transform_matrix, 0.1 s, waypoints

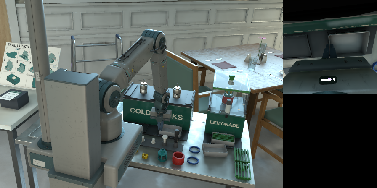R 583 -114 734, 18 1 -98, 5 -100 -1, 2. Base. Camera -857 -427 1620, 87 26 -42, 30 -95 3
matrix: 0.983 0.048 0.177 0.583 0.047 -0.999 0.014 -0.114 0.177 -0.005 -0.984 0.734; gripper: 0.002
base: 0.000 0.000 0.000

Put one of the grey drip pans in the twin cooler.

matrix: 0.984 0.036 0.175 0.583 0.035 -0.999 0.009 -0.114 0.175 -0.003 -0.985 0.734; gripper: 0.015
